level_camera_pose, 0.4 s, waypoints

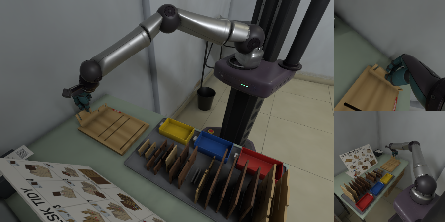R -390 465 568, -2 100 1, -88 -2 47, 0, tips 16 41 124, 22 56 125, 4 55 124, -10 40 66, -21 39 60. Base. Camera 558, -3 66 75, 100 5 0
R403616392498600501412498547000t500500500i500500500m500500500r500500500l500500500 B500500500

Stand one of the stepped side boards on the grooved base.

R403617392498600499412499547000t500504498i500498499m500499499l499500500
